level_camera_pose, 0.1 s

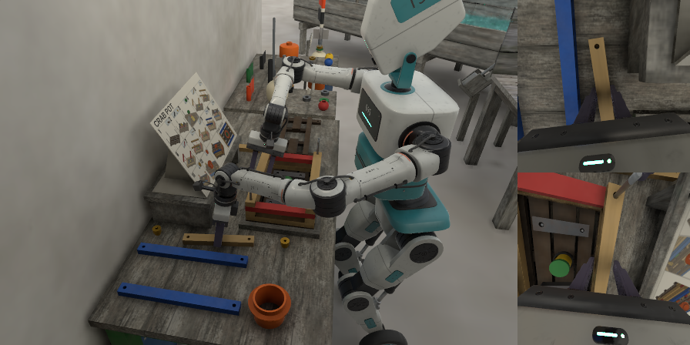R -5 795 1096, -20 98 4, -96 -21 18, 46. L -138 883 871, -17 99 1, 5 0 100, 31. Base. Camera 900, 0 58 81, 100 1 0
R499699524480598504404479518046 L466721468483599501505500600031 B500500500

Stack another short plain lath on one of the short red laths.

R499695525480598504404479518046 L466716468483599501505500600017
